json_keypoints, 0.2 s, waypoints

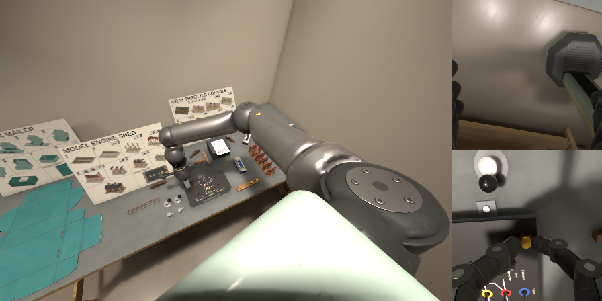R 539 -98 59, 0 -2 -100, 99 -14 0, 9, tips 0 -14 144, 23 87 141, 0 12 146, -23 86 142. L 317 484 384, 0 0 -100, 0 -100 0, 126, tips 0 76 145, 23 -74 147, 0 -74 147, -23 -74 147. Base. Head -34 49. Camera 119 -43 741, 54 -37 -75, -57 -82 0
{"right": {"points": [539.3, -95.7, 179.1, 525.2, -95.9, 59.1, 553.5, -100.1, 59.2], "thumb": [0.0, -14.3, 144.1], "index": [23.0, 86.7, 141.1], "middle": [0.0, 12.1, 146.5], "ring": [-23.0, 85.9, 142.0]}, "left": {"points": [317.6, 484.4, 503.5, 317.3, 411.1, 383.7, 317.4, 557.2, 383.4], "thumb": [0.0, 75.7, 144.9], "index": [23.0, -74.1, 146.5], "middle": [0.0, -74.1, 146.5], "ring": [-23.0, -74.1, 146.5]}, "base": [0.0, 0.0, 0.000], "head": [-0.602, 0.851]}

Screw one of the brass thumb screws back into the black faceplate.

{"right": {"points": [538.0, -93.4, 177.6, 523.6, -97.5, 57.6, 552.7, -93.5, 57.6], "thumb": [0.0, -15.2, 144.0], "index": [23.0, 87.5, 140.7], "middle": [0.0, 11.5, 145.4], "ring": [-23.0, 88.1, 140.6]}, "left": {"points": [317.8, 484.4, 503.4, 317.5, 411.1, 383.5, 317.6, 557.2, 383.3]}}
